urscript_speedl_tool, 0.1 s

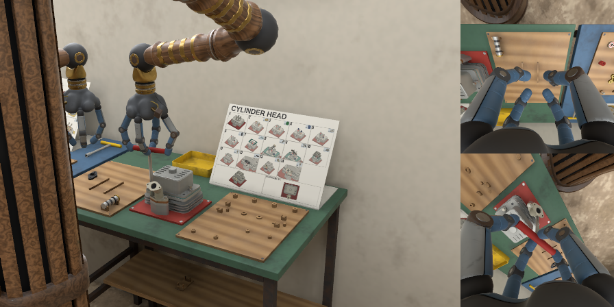R -250 593 1562, 1 100 0, -95 1 32, 103, tips 0 -61 178, 15 0 178, 0 61 178, -13 0 178. L -494 617 1709, 0 100 0, -96 0 -28, 42, tips 0 31 179, 31 0 179, 0 -30 179, -31 0 179. Base. Camera 807, 0 36 93, 100 0 0

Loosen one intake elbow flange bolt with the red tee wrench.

speedl(in_tool([-0.002, 0.003, 0.002, -0.01, -0.03, -1.87]), a=5) # right
rq_move(140) # right
set_thumb([0.000, 0.000, 0.000]) # right
set_index([0.000, 0.000, 0.000]) # right
set_middle([0.000, 0.000, 0.000]) # right
set_ring([0.000, 0.000, 0.000]) # right
speedl(in_tool([0.000, 0.000, 0.000, 0.00, 0.00, 0.00]), a=5) # left
rq_move(200) # left
set_thumb([0.000, 0.000, 0.000]) # left
set_index([0.000, 0.000, 0.000]) # left
set_middle([0.000, 0.000, 0.000]) # left
set_ring([0.000, 0.000, 0.000]) # left
set_base([0.000, 0.000, 0.00])
